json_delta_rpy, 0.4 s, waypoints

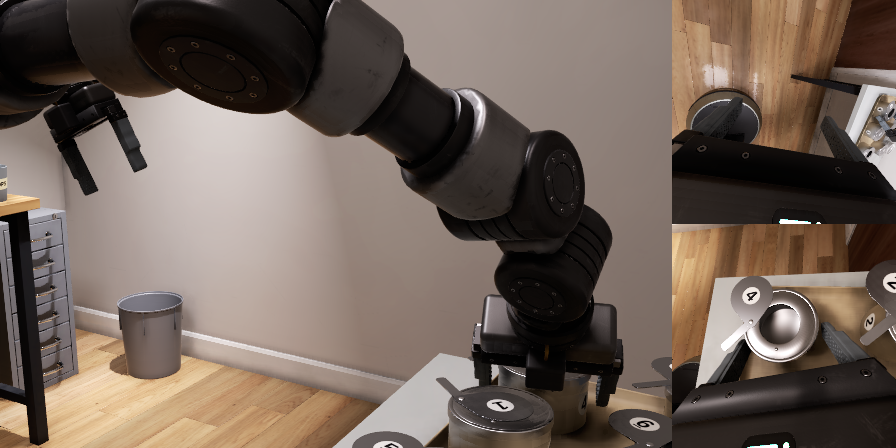R 348 -730 45, 61 15 -78, 24 -97 0, 99. L 429 -80 192, 14 -38 -91, -8 -92 37, 110. Camera -346 -896 360, 85 49 -22, 50 -87 0

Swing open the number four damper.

{"right": {"position": {"x": -35.9, "y": -9.1, "z": 63.2}, "rotation": {"roll": 0.0, "pitch": 0.0, "yaw": 0.1}}, "left": {"position": {"x": -0.1, "y": 0.4, "z": 0.3}, "rotation": {"roll": 0.1, "pitch": 0.0, "yaw": 0.5}}}
